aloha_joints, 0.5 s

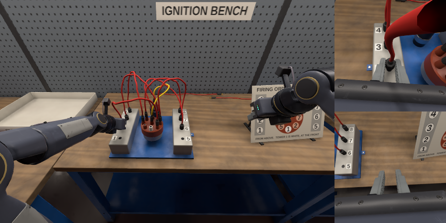R joints -15 -12 -5 94 -27 66 6, 426 -299 1136, 58 -2 -81, 2 -100 4, 23. L joints -39 16 -45 108 21 11 -36, 572 232 980, 77 -10 -63, -14 -99 0, 20. Torso joints 404. Base. Camera 58 1 1433, 80 1 -60, 1 -100 0
[-0.685, 0.275, -0.786, 1.886, 0.374, 0.184, -0.628, 0.18, -0.262, -0.213, -0.081, 1.648, -0.470, 1.144, 0.100, 0.21, 0.404, 0.000, 0.000, 0.000]

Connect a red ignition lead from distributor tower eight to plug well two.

[-0.129, 0.257, -0.330, 1.752, 0.706, 0.524, -1.328, 0.00, -0.261, -0.212, -0.080, 1.648, -0.471, 1.144, 0.101, 0.21, 0.404, 0.000, 0.000, 0.000]
